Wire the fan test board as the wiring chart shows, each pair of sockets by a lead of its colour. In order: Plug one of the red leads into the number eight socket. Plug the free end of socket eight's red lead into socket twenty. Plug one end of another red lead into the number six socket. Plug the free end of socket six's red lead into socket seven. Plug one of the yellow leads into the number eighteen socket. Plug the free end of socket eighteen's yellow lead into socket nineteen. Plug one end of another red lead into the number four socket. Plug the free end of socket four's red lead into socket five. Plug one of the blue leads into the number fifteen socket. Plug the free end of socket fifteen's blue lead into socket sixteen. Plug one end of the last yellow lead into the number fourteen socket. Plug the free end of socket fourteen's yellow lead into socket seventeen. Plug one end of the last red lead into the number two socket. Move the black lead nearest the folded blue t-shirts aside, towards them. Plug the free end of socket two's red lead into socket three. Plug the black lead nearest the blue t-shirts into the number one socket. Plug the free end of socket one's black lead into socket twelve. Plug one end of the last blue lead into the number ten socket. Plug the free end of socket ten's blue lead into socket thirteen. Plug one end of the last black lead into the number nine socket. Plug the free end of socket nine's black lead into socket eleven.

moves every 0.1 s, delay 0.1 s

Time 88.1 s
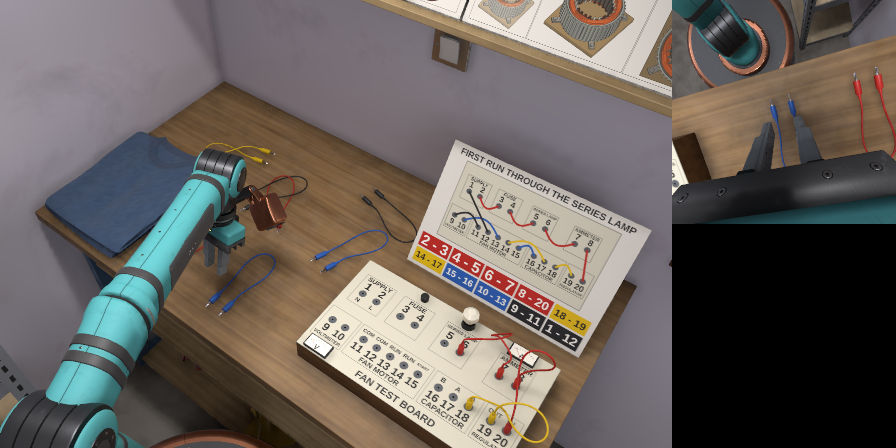C548 R430762453483595475422502562027

R439522534490497510500
R443525532490498509500
R453527526492498508500
R465529520494499506500
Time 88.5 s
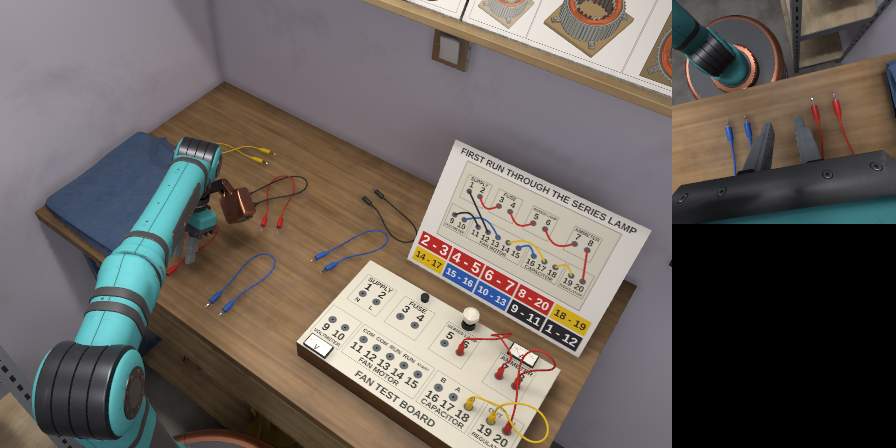C548 R411769465475590464420501560027

R478523512
hold
R495505501
R498501500500500501500
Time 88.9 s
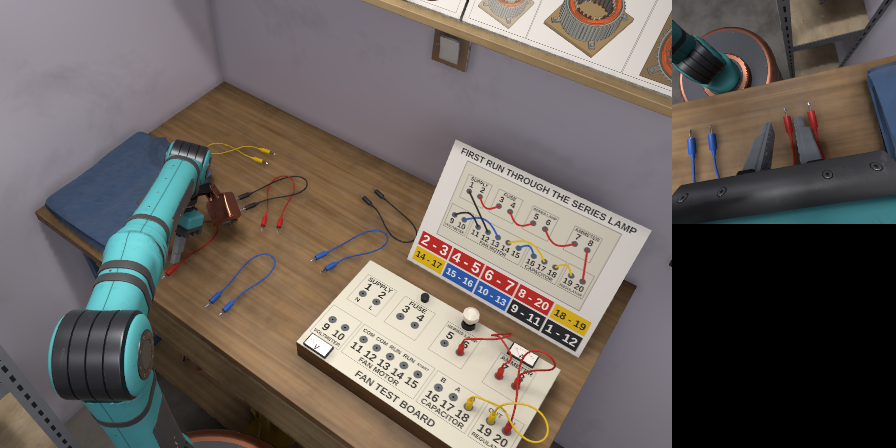C548 R403776469472587460419501559027

hold
hold
R500499499
hold
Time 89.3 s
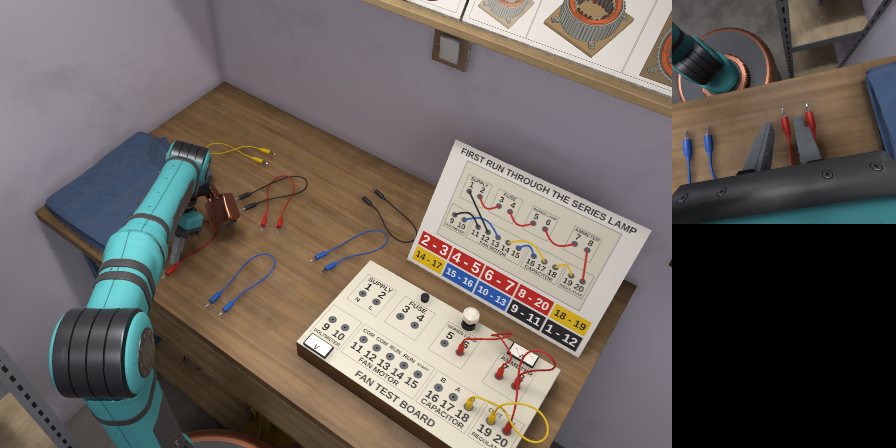C548 R403776469471587460419500559027

R501499498
hold
hold
R501499499
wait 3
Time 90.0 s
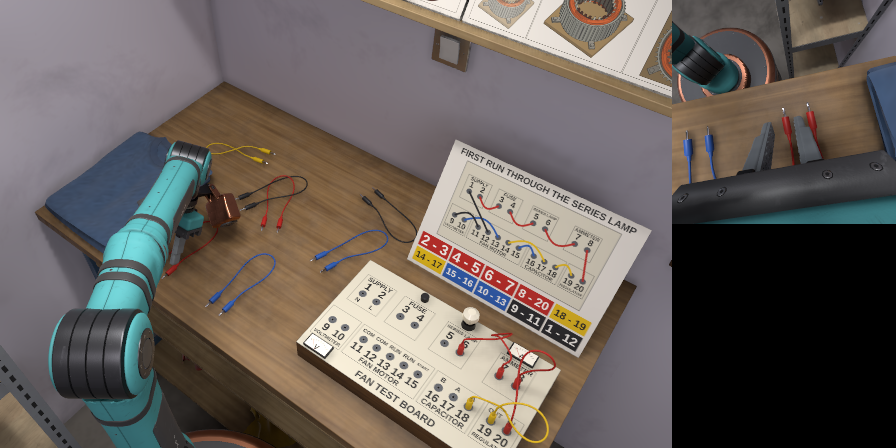C548 R404776469471587460419500559027

R500508499
R500516499
R500521499
R500520500
R501517500
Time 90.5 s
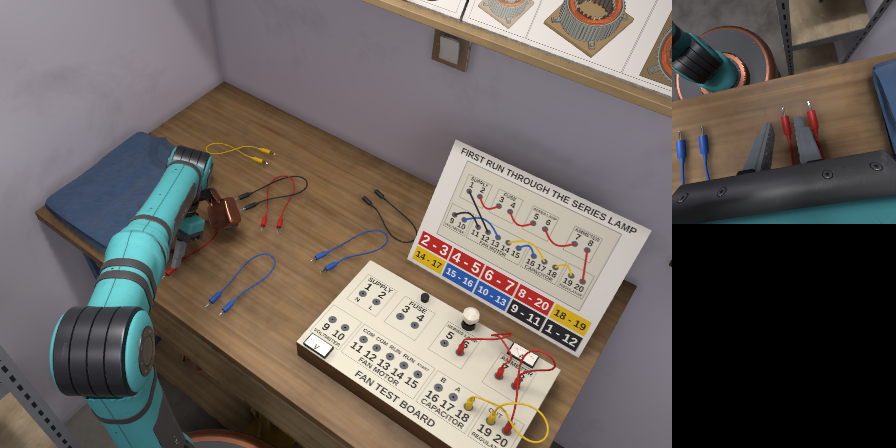C548 R404780469471587460419500559027

R501514499
R500509499
R500504499
hold
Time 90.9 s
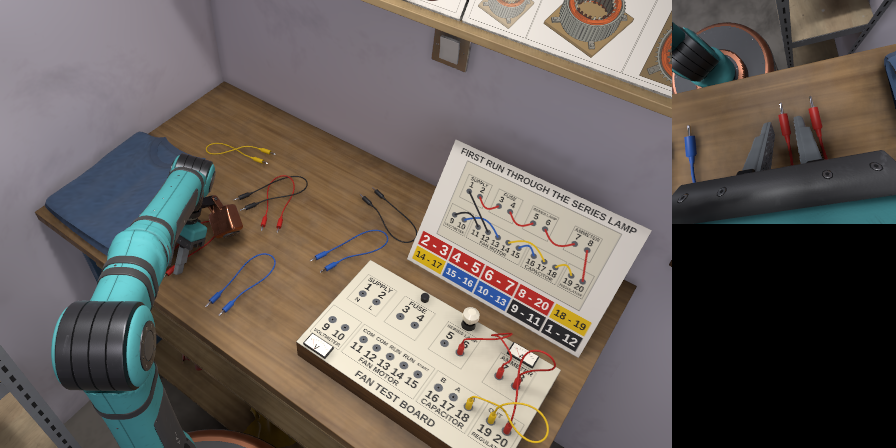C548 R404786469471587459419500559027

hold
R500499499500500500473
hold
hold
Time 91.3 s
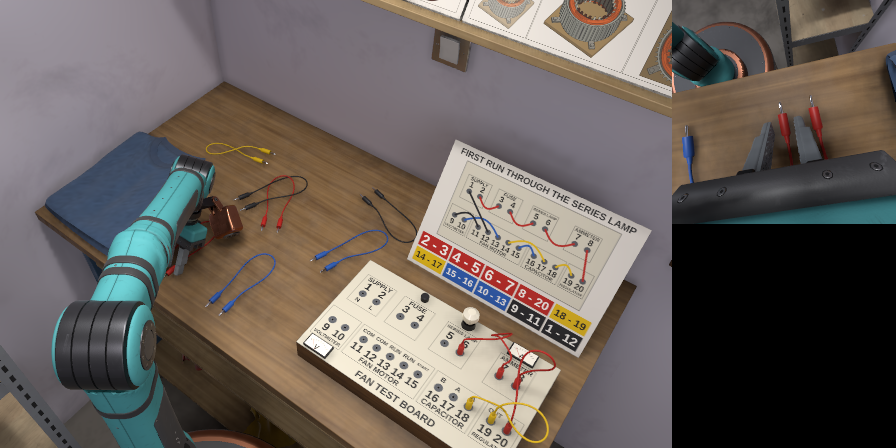C548 R404786469471587459419500559011

hold
R500493499501500500500
R500482500
R500469500504500498500
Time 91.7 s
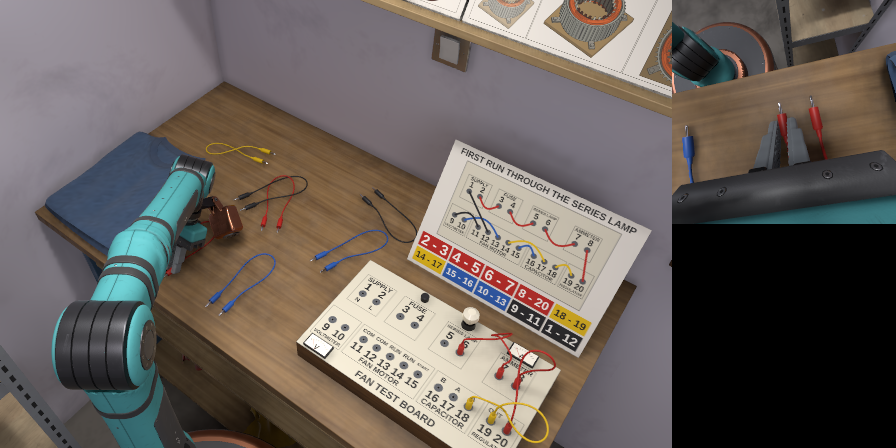C548 R404785469471587460419500559010

R499457500507500495500
R495447498511500492500
R490438497513500491500
R485434496515500490500
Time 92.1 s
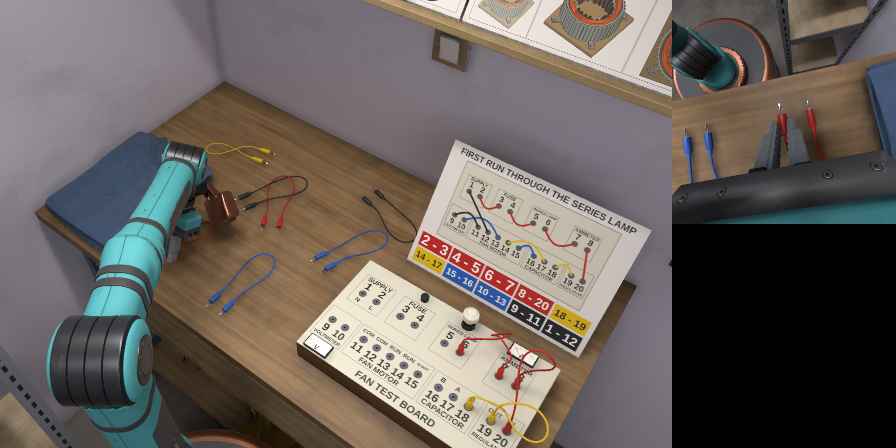C548 R403774469475591466419500559010

R481433495515500490500
R479432494516500489500
R477432493516500490500
R477435493515500490500
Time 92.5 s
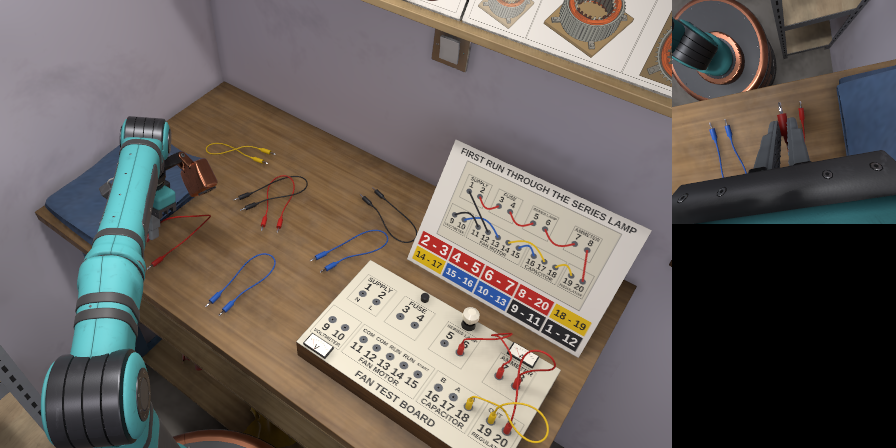C548 R397749468489598484419500559010

R478439493514500491500
R483453495511500493500
R490471496
R496487498
